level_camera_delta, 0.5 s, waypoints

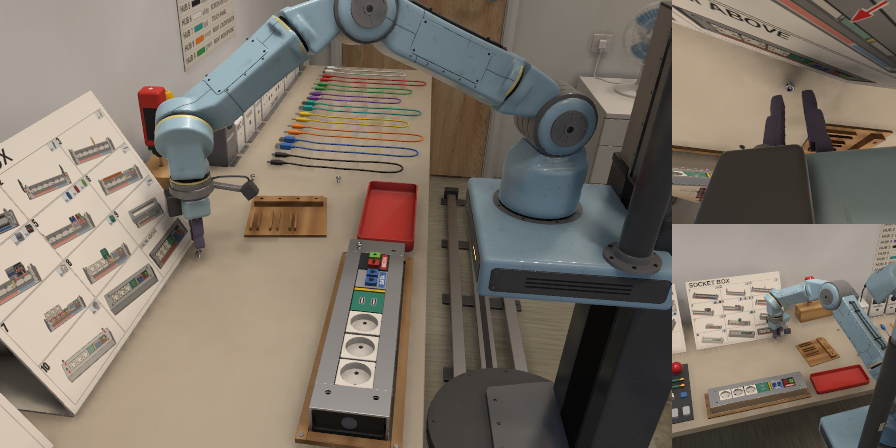R -226 516 845, 0 100 0, -40 0 92, 19. Base. Camera 1405, 0 50 87, 100 -1 0

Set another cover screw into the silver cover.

R499516500500501500500 B500500500
